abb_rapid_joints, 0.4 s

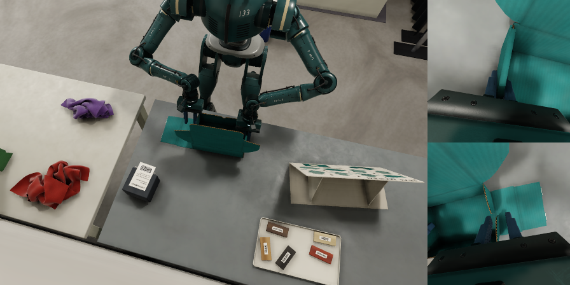R joints 53 29 -67 110 42 -94 65, 462 -85 113, 35 3 -94, 7 -100 -1, 30. L joints 63 46 -99 113 29 -68 87, 456 178 29, 49 3 -87, 7 -100 1, 9. Torso joints 420. Base. Camera 1060 205 1289, -40 -12 -91, -26 96 -1
T_ROB_R: MoveAbsJ [52.6,29.4,-67.0,110.4,41.6,-93.6,64.5], vmax, fine, tool0;
T_ROB_R: g_MoveTo 29.6;
T_ROB_L: MoveAbsJ [63.1,46.0,-98.7,113.0,29.5,-68.3,87.5], vmax, fine, tool0;
T_ROB_L: g_MoveTo 9.0;
Set_torso [420.5];
Set_base [0.0,0.0,0.0];

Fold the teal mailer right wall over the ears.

T_ROB_R: MoveAbsJ [53.1,40.4,-59.9,105.6,56.8,-94.1,50.6], vmax, fine, tool0;
T_ROB_R: g_MoveTo 0.0;
T_ROB_L: MoveAbsJ [63.0,46.1,-98.6,113.0,29.4,-68.1,87.6], vmax, fine, tool0;
T_ROB_L: g_MoveTo 0.0;
